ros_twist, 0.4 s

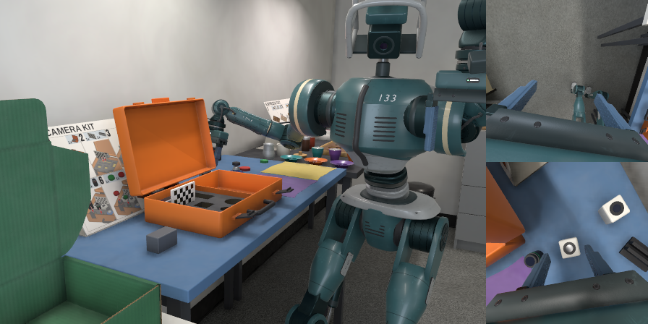R 116 -626 74, 29 -1 -96, -7 -100 -1, 66. L 461 351 299, 0 0 -100, 0 -100 0, 110. Base. Camera 1197 533 417, -72 -66 -21, -67 74 1

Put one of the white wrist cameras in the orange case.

right_twist: {linear: {x: 0.006, y: -0.002, z: -0.006}, angular: {x: 0.00, y: 0.00, z: 0.00}}
right_gripper: {position: 0.066}
left_twist: {linear: {x: 0.000, y: 0.000, z: 0.000}, angular: {x: 0.00, y: 0.00, z: 0.00}}
left_gripper: {position: 0.110}
cmd_vel: {linear: {x: 0.000, y: 0.000}, angular: {z: 0.000}}
